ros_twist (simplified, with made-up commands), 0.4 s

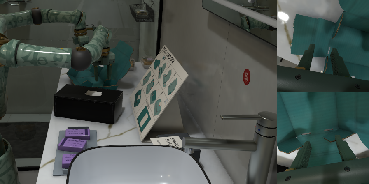R 589 -124 76, 3 0 -100, 100 -1 3, 54. L 586 139 111, 15 -1 -99, -4 -100 0, 36. Base. Camera -16 -1657 658, 43 82 -37, 89 -45 5

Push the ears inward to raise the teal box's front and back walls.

right_twist: {linear: {x: 0.000, y: 0.000, z: 0.000}, angular: {x: 0.00, y: 0.00, z: 0.00}}
right_gripper: {position: 0.056}
left_twist: {linear: {x: 0.011, y: -0.209, z: -0.042}, angular: {x: 0.04, y: 0.31, z: -0.07}}
left_gripper: {position: 0.096}
cmd_vel: {linear: {x: 0.000, y: 0.000}, angular: {z: 0.000}}
